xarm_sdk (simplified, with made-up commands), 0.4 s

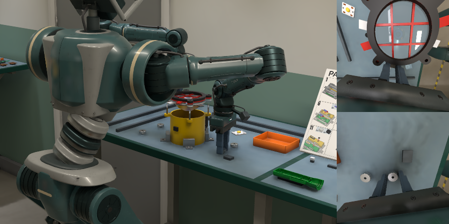R 399 -217 14, 0 0 -100, -98 -17 0, 32. L 444 21 152, 0 1 -100, -96 29 0, 15. Base. Camera -1089 -1207 659, 74 61 -28, 64 -77 1
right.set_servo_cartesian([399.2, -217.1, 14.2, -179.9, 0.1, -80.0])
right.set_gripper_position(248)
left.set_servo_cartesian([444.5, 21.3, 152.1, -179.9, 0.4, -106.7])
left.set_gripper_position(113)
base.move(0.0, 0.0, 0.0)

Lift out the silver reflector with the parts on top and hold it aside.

right.set_servo_cartesian([399.3, -217.0, 14.3, -179.9, 0.1, -80.0])
left.set_servo_cartesian([444.6, 21.6, 163.7, -179.9, 0.2, -106.6])
left.set_gripper_position(2)
base.move(0.1, -0.1, 0.0)
